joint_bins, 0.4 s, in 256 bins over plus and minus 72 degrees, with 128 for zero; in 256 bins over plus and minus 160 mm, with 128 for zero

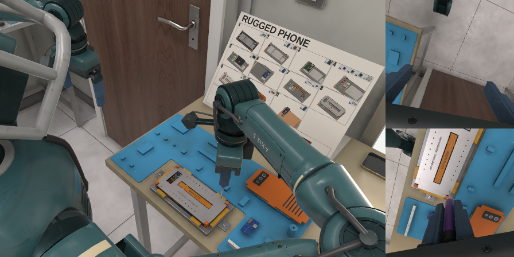R joints 118 45 -105 115 -70 86 -59, 394 -163 951, 0 0 -100, 81 58 0, 14. L joints 133 62 -107 128 118 -97 73, 318 239 1003, 1 2 -100, -15 99 2, 110. Torso joints 291. Base. Camera 15 -400 1495, 55 49 -68, 68 -73 3

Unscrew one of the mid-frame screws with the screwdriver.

126 128 129 128 127 128 97 0 128 128 128 128 128 128 128 255 128 128 128 128
